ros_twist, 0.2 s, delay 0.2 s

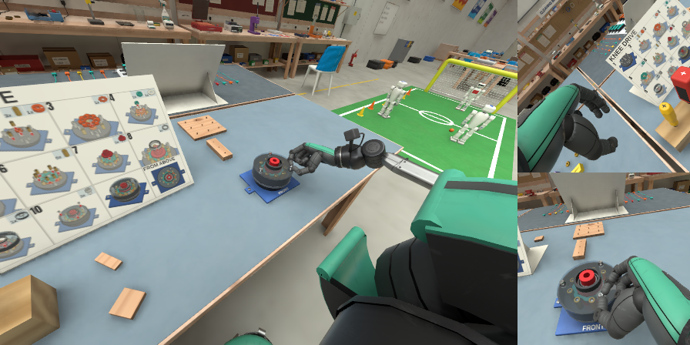R 387 -453 873, 30 64 -71, 93 -37 6, 0, tips 18 35 106, 19 54 108, 7 45 64, -10 41 58, -22 41 52. L 403 348 1120, 17 -6 -98, -92 34 -18, 40, tips 15 -19 125, 23 -75 126, 6 -74 125, -10 -41 66, -21 -39 60. Base. Head -42 33. Camera 155 -59 1232, 50 -56 -66, -65 -75 14

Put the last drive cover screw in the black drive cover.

right_twist: {linear: {x: 0.001, y: 0.000, z: -0.012}, angular: {x: 0.00, y: 0.00, z: 0.00}}
right_gripper: {position: 0.000}
right_thumb: {thumb_x: 0.000, thumb_y: 0.000, thumb_z: 0.000}
right_index: {index_x: 0.000, index_y: 0.000, index_z: 0.000}
right_middle: {middle_x: 0.000, middle_y: 0.000, middle_z: 0.000}
right_ring: {ring_x: 0.000, ring_y: 0.000, ring_z: 0.000}
right_little: {little_x: 0.000, little_y: 0.000, little_z: 0.000}
left_twist: {linear: {x: 0.000, y: 0.000, z: 0.000}, angular: {x: 0.00, y: 0.00, z: 0.00}}
left_gripper: {position: 0.040}
left_thumb: {thumb_x: 0.000, thumb_y: 0.000, thumb_z: 0.000}
left_index: {index_x: 0.000, index_y: 0.000, index_z: 0.000}
left_middle: {middle_x: 0.000, middle_y: 0.000, middle_z: 0.000}
left_ring: {ring_x: 0.000, ring_y: 0.000, ring_z: 0.000}
left_little: {little_x: 0.000, little_y: 0.000, little_z: 0.000}
cmd_vel: {linear: {x: 0.000, y: 0.000}, angular: {z: 0.00}}
head: {pan: 0.00, tilt: 0.00}
